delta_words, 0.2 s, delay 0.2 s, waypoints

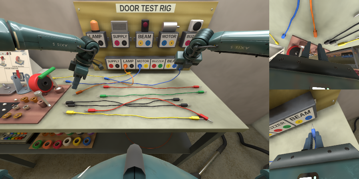R 268 250 498, 9 82 57, 99 0 -16, 11. L -300 277 367, -53 82 -23, 40 0 -92, 24. Base. Head 0 40. Camera 335, 0 64 77, 100 0 0

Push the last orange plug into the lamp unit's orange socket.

R right 1 down 12 away 20 ccw 7 close 11 L up 1 cw 1 B501500500 E500500
